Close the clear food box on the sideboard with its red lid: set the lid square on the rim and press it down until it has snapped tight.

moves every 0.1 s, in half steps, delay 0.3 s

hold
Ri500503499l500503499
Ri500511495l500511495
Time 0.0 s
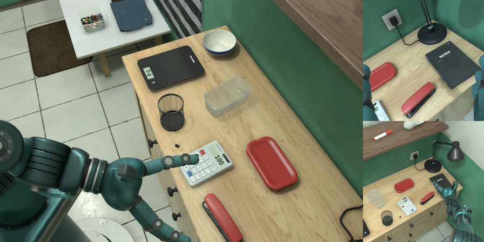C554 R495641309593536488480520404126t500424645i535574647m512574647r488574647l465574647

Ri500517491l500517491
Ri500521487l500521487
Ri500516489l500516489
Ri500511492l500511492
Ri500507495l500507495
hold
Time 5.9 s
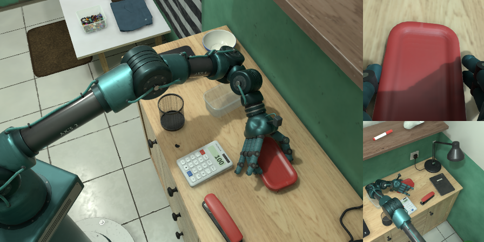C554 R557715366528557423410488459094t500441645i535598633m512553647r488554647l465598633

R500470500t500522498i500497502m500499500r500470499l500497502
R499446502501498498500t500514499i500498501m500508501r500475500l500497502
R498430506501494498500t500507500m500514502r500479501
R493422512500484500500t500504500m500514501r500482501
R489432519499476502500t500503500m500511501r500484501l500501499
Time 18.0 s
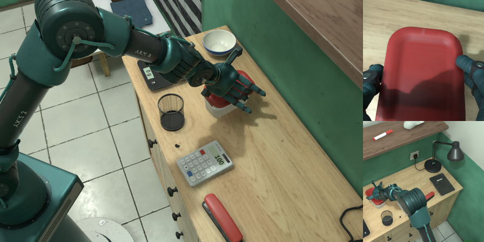C554 R536700431553573543559504420089t500444644i535599632m512546647r488556646l465599632

R490510505492500486500m500501500
R490510503493500485500
R492510504493500485500
R494512500494500487500m500499500
R497510501496500492500
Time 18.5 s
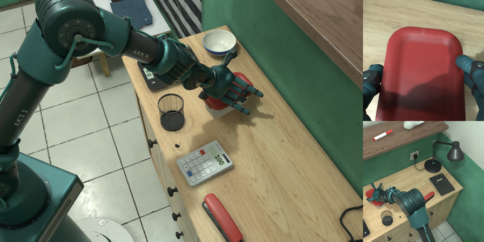C554 R534703431558570541559498420089t500444644i535599632m512546647r488556646l465599632

R498508499i500499501
Rm500501500r500494501
hold
R500504500
Rt500504500m500499500r500493500
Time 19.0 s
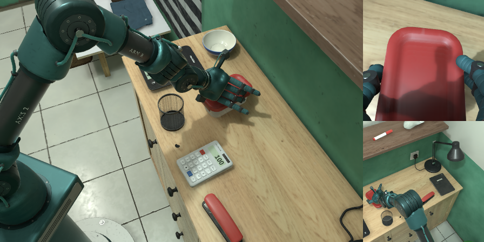C554 R533704432564566539559489420089t500444644i535599632m512546647r488556646l465599632

Rt500505501i500499501r500492500l500499500
Rt500502500r500496500
Rt500499500i500500499m500501500r500501500l500501500
hold
Rt500499500i500501499r500501500
Rt500499500i500503497m500502500r500501500
Rt500498500m500503500r500501500
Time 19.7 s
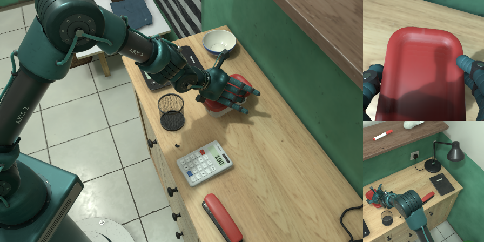C554 R533705432565566538559489420089t500444644i535598634m512546646r488556646l465596635

Rt500494500m500507500r500505500
Rt500492500m500515500r500507501l500502499
Rm500519499r500507500l500503498
Rt500496500m500512499r500503500
Rm500503500r500499500l500501499
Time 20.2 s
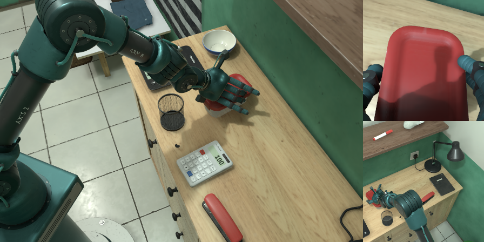C554 R533705432564566538559489420094t500441644i535595636m512549646r488559646l465599632

Rm500498500l500501499
R500488500r500497500
R500466500m500498500
R491458495t500504500i500508493m500496500r500496500
R478468483t500508500m500493500r500494500
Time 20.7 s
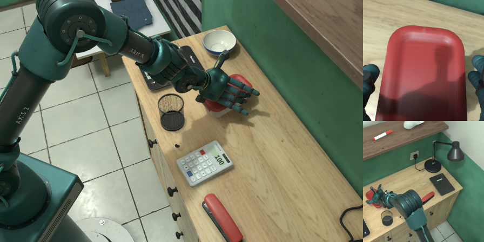C554 R533705432564566539559489420110t500436644i535594636m512564646r488564646l465601631

R474486479t500511500m500490500r500491500
R483494487501502498500t500510500m500489500r500489500
R495498496t500508500m500489500r500489500
Rt500506500m500494500r500489500
R500500500t500506500m500494500r500494500
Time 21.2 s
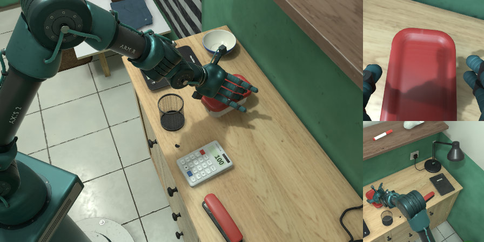C554 R530698429564566539559489420097t500441644i535598633m512556646r488557646l465601631

R500502500t500507500m500494500r500495500
R500504500t500509500
R500504500t500506500i500503497m500493500r500492500l500500499
R500504500t500499500i500504496m500499500r500499500l500502498
R500506500t500501500l500502498
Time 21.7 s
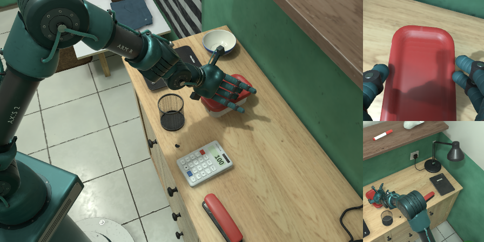C554 R529698429565566538558489419077t500449644i535599633m512545646r488544646l465601631

R500508500t500499500m500501500r500501500
R500510500t500504500i500504496r500501500l500504496
R500512500
R500518500
R500524500r500501501l500503498
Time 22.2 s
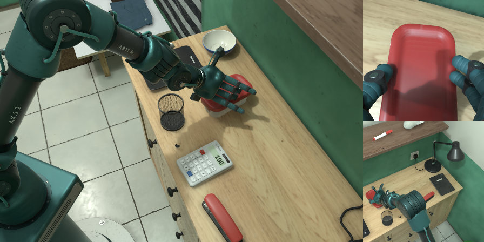C554 R529699428565566538558489419070t500453644i535598633m512541646r488541646l465600632

R500532500i500506494
R501534498t500502500
Ri500504496
R501532498i500504496r500499502
Rt500502501
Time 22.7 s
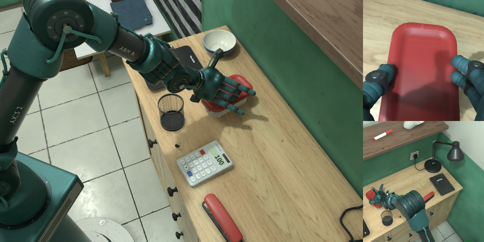C554 R529701429566564538558488419068t500455644i535598633m512541646r488542645l465601630

Ri500504496
R501528498r500498503
R501510496
R501490496t500500501m500502501r500499503
R501470498t500495501i500504496m500506501r500504502
R497448497t500491500m500509500r500509500
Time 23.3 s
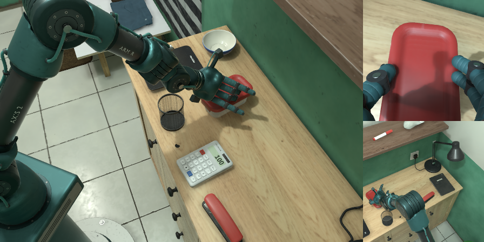C554 R529701429566564538558488419067t500456644i535598633m512541646r488543646l465602629

R488430493t500488500m500510500r500511499
R479418488t500487499m500511500r500512498
R470420482t500487499i500506494m500511500r500512498
R465428480t500485499m500512500r500512499
R465442480t500487500i500504496m500511500r500511500
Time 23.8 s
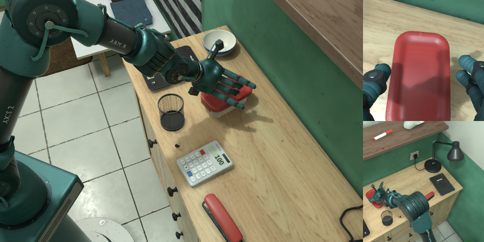C554 R527690428565566538558489419084t500449645i535598633m512551647r488551648l465602629

R471458485i500504496
R482478491
R493492497i500504496r500501500
hold
hold
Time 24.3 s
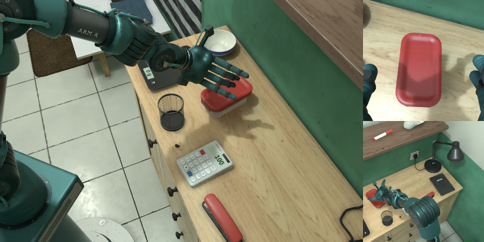C554 R520675423565565538558489419116t500433645i535598633m512567647r488567647l465602629

hold
Ri500504496
hold
hold
hold
